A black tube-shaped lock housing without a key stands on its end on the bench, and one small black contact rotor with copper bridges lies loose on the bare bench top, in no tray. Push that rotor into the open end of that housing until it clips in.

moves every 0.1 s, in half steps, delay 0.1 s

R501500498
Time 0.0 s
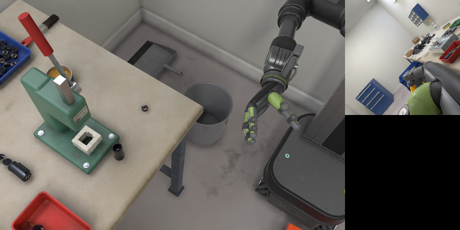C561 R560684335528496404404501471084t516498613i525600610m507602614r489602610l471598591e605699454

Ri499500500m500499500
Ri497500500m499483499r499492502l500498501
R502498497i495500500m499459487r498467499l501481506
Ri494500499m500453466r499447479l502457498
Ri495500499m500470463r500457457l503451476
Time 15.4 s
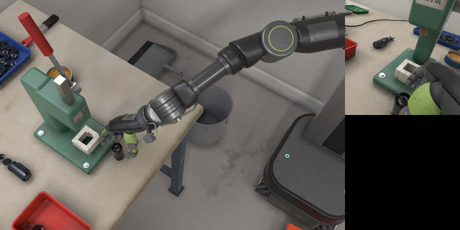C561 R467731345479588457411501545045t516510609i516591608m506550571r488546563l474544558e568677392

R515476496
R521474495
R529480491500498500500
R531486490
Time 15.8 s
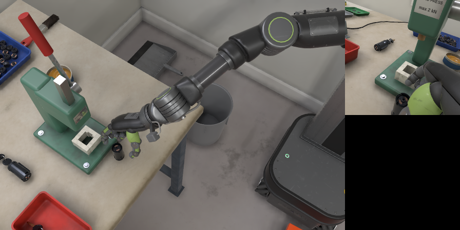C561 R470727344479588457411501545045t516509609i516591608m506550571r488546564l474544558e568674395

R533492489
R530496492
R525502493
R516504494
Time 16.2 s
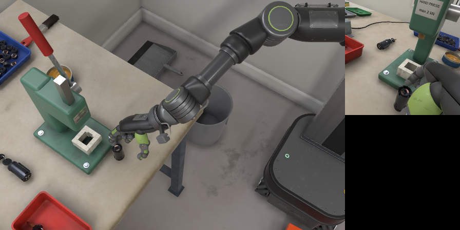C561 R476726342479588457410501544045t516509609i516591608m506550571r488546564l474544558e568671401

R510504497
hold
hold
R502498501
R503502500
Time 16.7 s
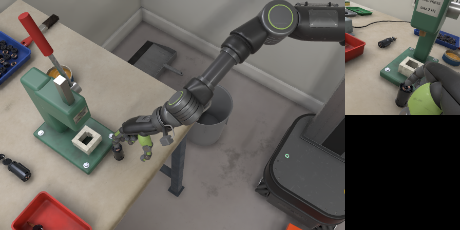C561 R477727341479588457410501544045t516509609i516591608m506550571r488546564l474544558e568671402

R504506498
R505508496
R506510499
R504510501
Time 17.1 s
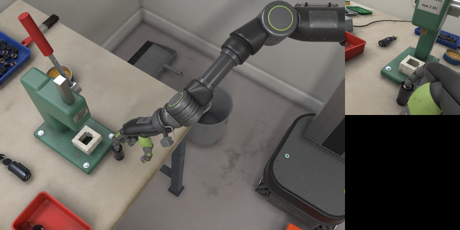C561 R477729341479588457410501544045t516509609i516591608m506550571r488546564l474544558e568671401

R503514500500500500500
R501518498i500498500
R501522498
R502526501
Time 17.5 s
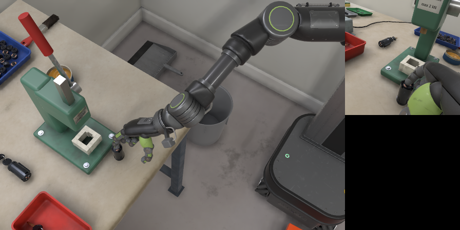C561 R477729341478587457410499544046t516509609i518593607m506550571r488546564l474544558e568672401

R503528500i499497501
R497504498500500500500i498496501
R498502499501500496500
hold
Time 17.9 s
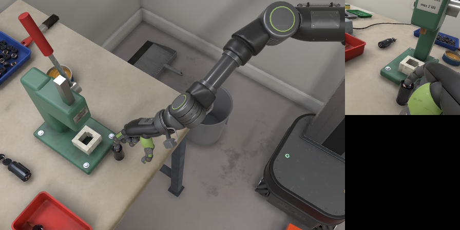C561 R477729341476587457411497545045t516509609i517591608m506550571r488546564l474544558e568672401

Ri498498500
R504506498
hold
Rt500499501i499499502
R506494499t500494504i499504503
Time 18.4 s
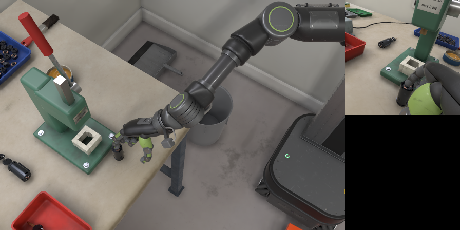C561 R477729341477587457410499544045t516509609i516590608m506550571r488546564l474544558e568672401

R504478501t500490504i500508501
R506454502500500497500i500508498
R509432504t500495500i501504499
R524422507
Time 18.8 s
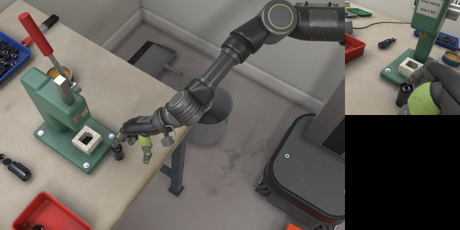C561 R477726341478588457410500545057t516500614i516597610m506550571r488546564l474544558e568670402

R537424514i501503499
R548438519t500499500
R554454521
R549470518
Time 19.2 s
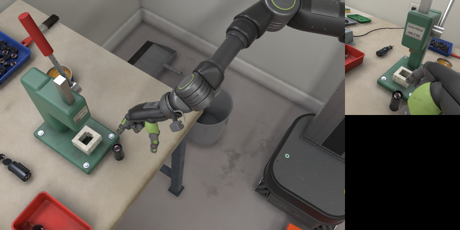C561 R483712343478588457410500544060t516498613i517598610m506550571r488546564l474544558e569667411

R540480513
R524490507
R512496504
hold
